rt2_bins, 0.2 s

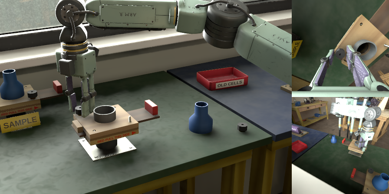R 524 576 104, 0 0 -100, -55 -83 0, 35. Camera -446 494 542, 91 -8 -40, -10 -100 -2

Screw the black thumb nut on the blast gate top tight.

0 128 128 128 128 128 211 180
